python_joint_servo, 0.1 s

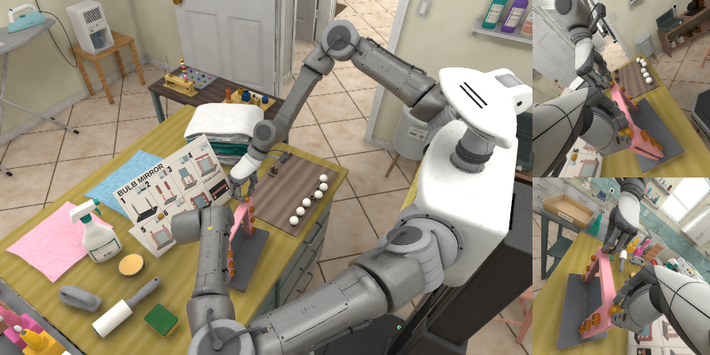R joints 108 34 -131 100 4 0 109, 599 50 242, 0 0 -100, 42 91 0, 16, tips 16 34 135, 26 66 136, 7 66 136, -11 44 71. L joints 60 74 -66 118 101 -48 -29, 566 236 241, 1 1 -100, -21 98 1, 16, tips 16 -34 134, 25 -67 135, 7 -66 135, -11 -43 71. Torso joints 892. Base. Camera 157 669 1120, 35 -60 -72, -87 -50 -1
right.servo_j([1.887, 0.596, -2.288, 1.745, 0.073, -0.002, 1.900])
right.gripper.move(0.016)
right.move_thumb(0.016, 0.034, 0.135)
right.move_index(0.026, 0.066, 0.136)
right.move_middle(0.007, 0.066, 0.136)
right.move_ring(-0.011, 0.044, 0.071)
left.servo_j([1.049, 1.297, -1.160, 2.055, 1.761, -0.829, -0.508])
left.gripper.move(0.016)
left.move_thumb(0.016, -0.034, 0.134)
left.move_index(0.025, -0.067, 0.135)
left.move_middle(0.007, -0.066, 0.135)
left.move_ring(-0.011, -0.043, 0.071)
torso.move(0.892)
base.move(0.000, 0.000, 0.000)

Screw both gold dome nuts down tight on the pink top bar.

right.servo_j([1.983, 0.518, -2.348, 1.912, 0.335, -0.403, 2.151])
right.gripper.move(0.002)
right.move_thumb(0.017, 0.038, 0.134)
right.move_index(0.025, 0.065, 0.135)
left.servo_j([1.081, 1.173, -1.092, 1.845, 2.046, -1.160, -1.092])
left.gripper.move(0.012)
left.move_thumb(0.016, -0.037, 0.134)
left.move_index(0.025, -0.066, 0.135)
left.move_middle(0.007, -0.065, 0.135)
left.move_ring(-0.011, -0.043, 0.072)
